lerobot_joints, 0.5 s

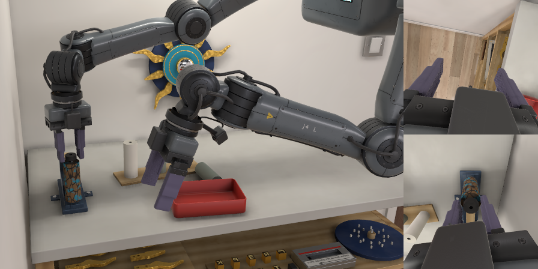R joints 55 1 -13 29 -56 -77 -39, 645 -155 143, 0 0 -100, 98 19 0, 35. L joints 7 5 -18 106 9 -92 10, 516 160 185, 36 0 -93, 0 -100 0, 94. Torso joints 614. Base. Camera 717 964 609, -31 -88 -35, -95 32 3
{"right_j1.pos": 54.5, "right_j2.pos": 0.7, "right_j3.pos": -12.7, "right_j4.pos": 28.9, "right_j5.pos": -56.5, "right_j6.pos": -76.9, "right_j7.pos": -38.5, "right_grip.pos": 37, "left_j1.pos": 7.3, "left_j2.pos": 4.9, "left_j3.pos": -18.3, "left_j4.pos": 106.4, "left_j5.pos": 9.1, "left_j6.pos": -92.1, "left_j7.pos": 9.7, "left_grip.pos": 100, "t1.pos": 613.7, "forward.pos": 0.0, "left.pos": 0.0, "turn_left.pos": 0.0}

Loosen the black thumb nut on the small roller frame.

{"right_j1.pos": 45.8, "right_j2.pos": -2.6, "right_j3.pos": -4.0, "right_j4.pos": 42.6, "right_j5.pos": -36.4, "right_j6.pos": -87.9, "right_j7.pos": 6.5, "right_grip.pos": 37, "left_j1.pos": 7.3, "left_j2.pos": 4.9, "left_j3.pos": -18.3, "left_j4.pos": 106.4, "left_j5.pos": 9.1, "left_j6.pos": -92.1, "left_j7.pos": 9.8, "left_grip.pos": 100, "t1.pos": 613.9, "forward.pos": 0.0, "left.pos": 0.0, "turn_left.pos": 0.0}
